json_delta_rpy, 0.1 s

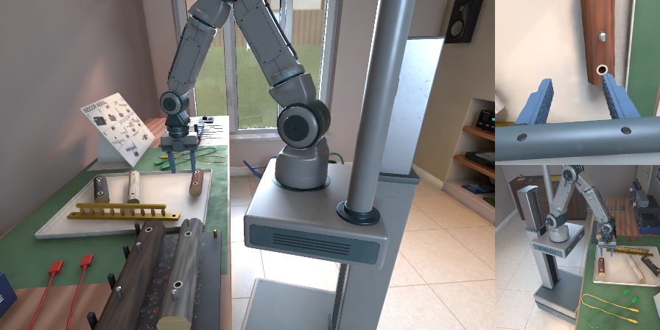R 449 -33 97, 0 1 -100, -94 -33 0, 56. Base. Camera 30 674 461, 24 -88 -41, -97 -26 -2

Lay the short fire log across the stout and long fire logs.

{"arm": {"position": {"x": -4.8, "y": -12.2, "z": -5.5}, "rotation": {"roll": 0.2, "pitch": 0.0, "yaw": 0.4}}}
